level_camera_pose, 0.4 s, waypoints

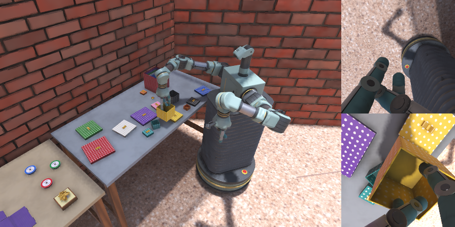R -59 953 1236, 0 100 0, 78 0 -63, 61, tips 0 34 130, 35 21 157, -36 21 156. L 254 853 826, 0 100 0, -87 0 49, 32, tips 0 -34 130, 16 -14 157, -15 -7 155. Base. Camera 1936, 0 64 77, 100 1 0
R485738559500600500578500437061t500500500i500500500m500500500 L563713457500600500413500549032t500500500i500500500m500500500 B500500500

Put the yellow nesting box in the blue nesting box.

R486738559500600500578500437085i518502499m481502498 L564713457500600500413500549032
